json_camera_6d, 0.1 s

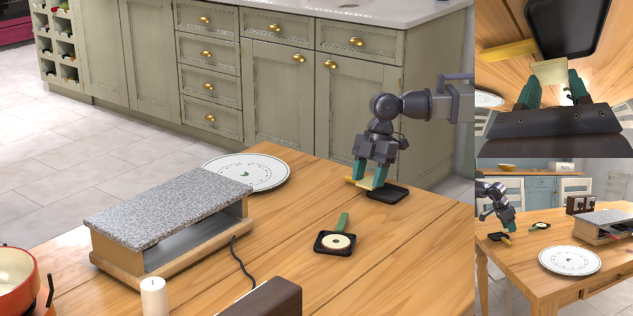R 324 51 1708, -19 97 17, 73 25 -64, 48. Base. Camera 1568, -4 -91 -41
{"arm": {"position": [0.324, 0.051, 1.708], "rotation": [0.658, -0.005, 0.753, 0.729, 0.252, -0.636], "gripper": 0.048}, "base": [0.000, 0.000, 0.000]}

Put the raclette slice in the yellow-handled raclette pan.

{"arm": {"position": [0.356, 0.048, 1.711], "rotation": [0.656, -0.013, 0.755, 0.734, 0.245, -0.634], "gripper": 0.048}, "base": [0.000, 0.000, 0.000]}
